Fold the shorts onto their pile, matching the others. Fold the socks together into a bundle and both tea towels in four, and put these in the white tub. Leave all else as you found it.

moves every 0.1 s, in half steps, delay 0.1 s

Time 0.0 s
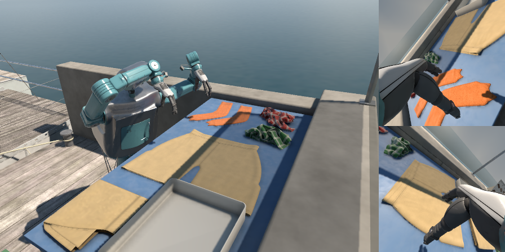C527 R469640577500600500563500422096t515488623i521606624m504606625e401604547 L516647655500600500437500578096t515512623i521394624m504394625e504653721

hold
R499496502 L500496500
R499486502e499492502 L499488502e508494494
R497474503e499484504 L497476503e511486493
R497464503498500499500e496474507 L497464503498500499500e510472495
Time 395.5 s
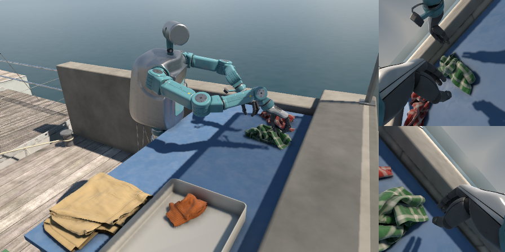C527 R610663553506600498594494467025t515527624i521567626m504567625e512624550 L581664603507600495421508561028t515474624i521431625m504432625e554620694

R516522494 L491522474501506502500
R511516497499504502500 L493514481
R505508497 L497506491500502500500
hold
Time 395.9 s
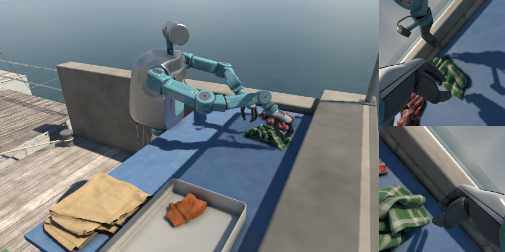C527 R613668552503600499593496463025t515527624i521567626m504567625e516624556 L579669597504600497423506564028t515474624i521431625m504432625e552622688

hold
L500500500
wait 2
R501500502
hold
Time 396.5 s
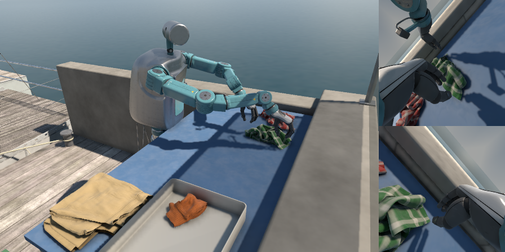C527 R613669552503600498593496462025t515527624i521567626m504567625e516624557 L579669597504600497424505564028t515474624i521431625m504432625e552622688

hold
hold
R502506499 L499506502502494501500
R507514498501502502500 L498514501501486502500
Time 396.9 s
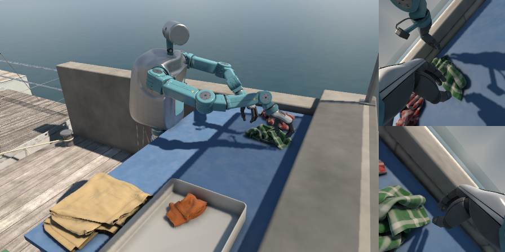C527 R613669552503600498593496462025t515527624i521567626m504567625e516624557 L579669597504600497423505564028t515474624i521431625m504432625e552622688

R509526498 L496526501501478502500
R511532499501504502500 L495534503501474502500e491510481
R509538498501504502500 L496538501501470502500
R507538498501504502500 L498538501503470503500
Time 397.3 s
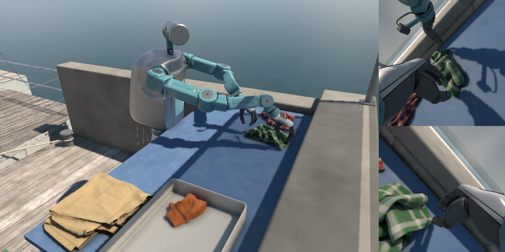C527 R615675552501600500592499460025t515527624i521567626m504567625e519624562 L578675597503600498414503551028t515474624i521431625m504432625e550624685

R502542499501502502500 L498542499503480503500
R500544500 L500544500501490502500
R500538500 L500536500499494502500
R500528500 L500528500
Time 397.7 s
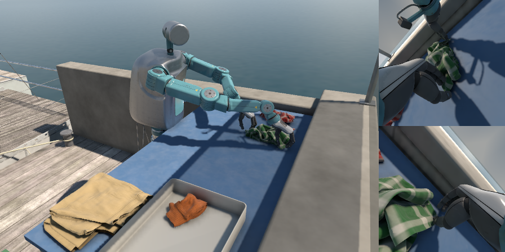C527 R616684552500600500591500459025t515527624i521567626m504567625e522626569 L578684598500600500408500538028t515474624i521431625m504432625e547629680

L500514500500498500500
R500504500
hold
hold
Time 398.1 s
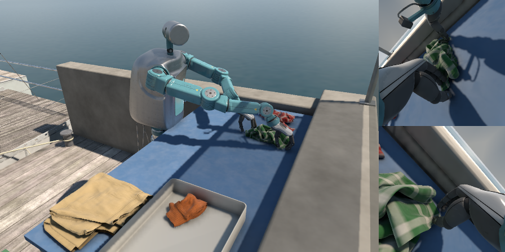C527 R616686552500600500591500459025t515527624i521567626m504567625e522626571 L578686597500600500407500537028t515474624i521431625m504432625e546630680

Rt500503500i500497500m500497500 Lt500497500i500503500m500502500
Rt500506500i500494500m500495500 Lt500495500i500505500m500504500
Rm500495500 L502504501m500504500
Rt500505500i500494500m500495500 Lt500496500i500505500m500504500
Rt500504500i500494500m500495500 Lt500496500i500505500m500504500
